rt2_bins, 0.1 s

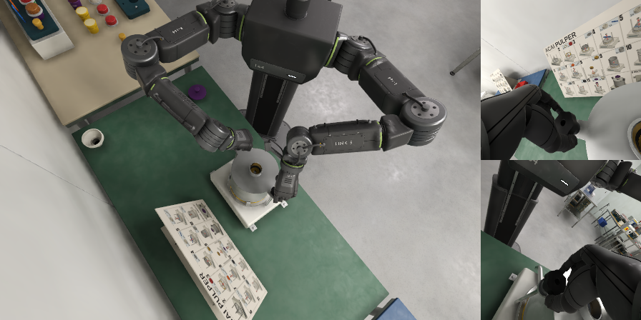R 407 -45 1028, -1 0 -100, -67 74 0, 23, tips 12 14 104, 13 64 106, 5 37 62, -8 34 56, -18 33 50. L 524 114 1029, 0 0 -100, -99 -12 0, 23, tips 13 -14 105, 13 -63 105, 5 -36 62, -8 -33 56, -18 -33 50. Base. Camera 775 11 1844, -36 -4 -93, -30 95 7

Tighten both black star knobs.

0 128 128 128 128 128 111 192 128 125 128 128 126 128 128 128 128 128 128 128 128 128 128 128 129 128 128 128 111 191 127 130 128 128 131 128 128 128 128 128 128 128 128 128 128 128 128 128
